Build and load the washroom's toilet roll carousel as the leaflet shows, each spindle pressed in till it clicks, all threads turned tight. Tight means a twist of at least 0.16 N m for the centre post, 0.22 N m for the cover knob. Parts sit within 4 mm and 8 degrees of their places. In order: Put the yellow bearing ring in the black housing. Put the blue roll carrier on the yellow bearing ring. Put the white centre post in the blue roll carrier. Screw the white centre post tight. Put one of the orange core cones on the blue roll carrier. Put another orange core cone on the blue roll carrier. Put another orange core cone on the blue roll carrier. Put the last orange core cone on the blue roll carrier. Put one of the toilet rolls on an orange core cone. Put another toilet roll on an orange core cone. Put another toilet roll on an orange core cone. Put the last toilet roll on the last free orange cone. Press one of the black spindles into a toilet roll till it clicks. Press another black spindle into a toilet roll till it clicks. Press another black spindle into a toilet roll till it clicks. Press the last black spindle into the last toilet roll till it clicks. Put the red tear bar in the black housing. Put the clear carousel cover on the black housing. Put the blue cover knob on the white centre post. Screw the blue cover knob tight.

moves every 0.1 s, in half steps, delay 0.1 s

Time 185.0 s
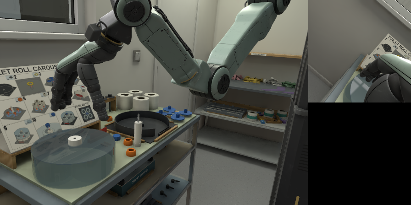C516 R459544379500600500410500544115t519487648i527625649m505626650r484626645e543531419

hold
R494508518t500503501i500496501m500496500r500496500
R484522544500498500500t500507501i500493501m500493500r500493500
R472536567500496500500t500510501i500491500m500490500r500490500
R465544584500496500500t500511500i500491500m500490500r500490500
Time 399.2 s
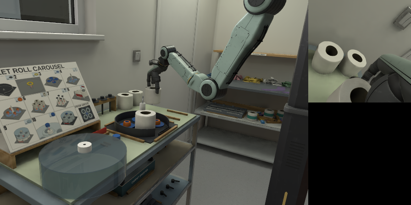C516 R504577593499600501457499590061t520501649i519609650m508553576r486550569e574558508

R509476401497506498500m500501499r500501499
R509482401498506499500
R510490399498506499500
R509498397498506499500
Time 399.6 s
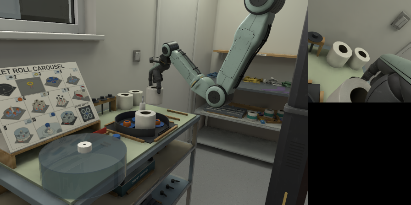C516 R506572571499600501462499592062t520501649i519609650m508554575r486551568e579562496

R509502397498506499500
R511508398497506498500
R511514402497506498500
R506530418
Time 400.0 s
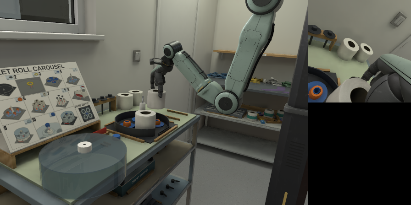C516 R509573548500600501466499594062t520501649i519609650m508554575r486551568e587565486

R506546439498502499500
R504550465498502499500
R501544487
R499526497
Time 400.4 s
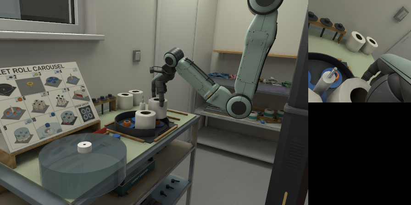C516 R510581537500600501468499595062t520501649i519609650m508554575r486551568e593566482

hold
hold
R502498501
R502502501
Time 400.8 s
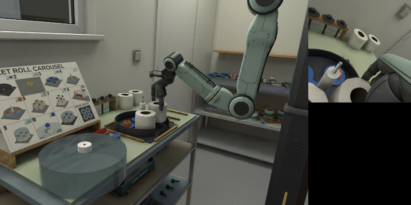C516 R510584537500600500468500595061t520501649i519609650m508554575r486551568e595566481

R499514502
R498526503
R499526502
R500518500
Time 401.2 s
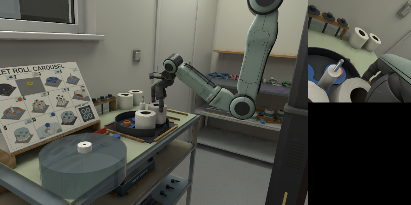C516 R510588537500600500468500595061t520501649i519609650m508554575r486551568e596566481

R500510500
hold
hold
hold
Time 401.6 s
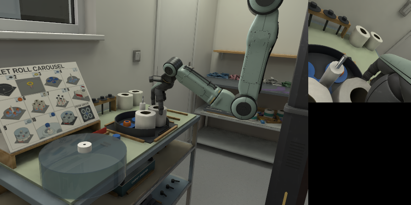C516 R510590537500600500468500595061t520501649i519609650m508554575r486551568e597566480

hold
Rt500503500i500497500
Rt500499500i500499500
Ri500501500
hold
Rt500499500i500501500
Ri500501500
Rt500495500i500506500m500500501r500500501
Rt500492500i500509500m500499506r500498505
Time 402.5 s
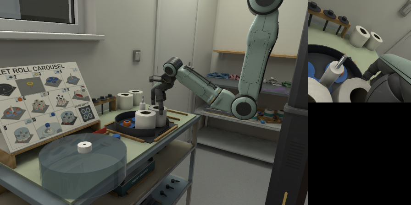C516 R510590537500600500468500595065t519498649i519611650m508554575r486551568e597566480

Ri500508500m500499507r500499506
Rt500498500m500500507r500499506
R500488500m500500507r500499506
R500466500m500499506r500499505
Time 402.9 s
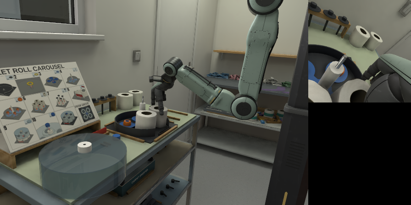C516 R510590537500600500468500595077t519491649i519619650m508553583r486550575e597566480

R494446510m499499505r500499504
R481434528500496500500
R466446550500492500500m500500501
R452472569500492500500
